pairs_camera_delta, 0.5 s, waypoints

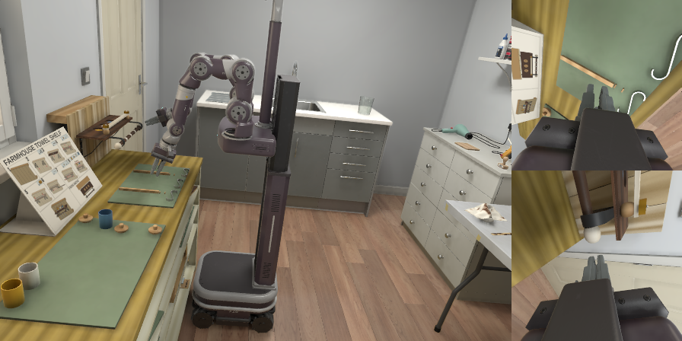R -596 -265 2018, -95 30 11, -32 -88 -35, 5. L -440 7 1597, -46 84 28, 87 36 35, 13. Base. Camera 739, 10 -93 -37

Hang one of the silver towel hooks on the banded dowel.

R: position x=+0 y=+0 z=+0 rotation rx=+0.0 ry=-0.1 rz=-0.1 grip=+3 | L: position x=+73 y=+57 z=-6 rotation rx=+5.6 ry=-0.4 rz=-22.5 | base forward=+0 left=+0 turn_left=+0.0
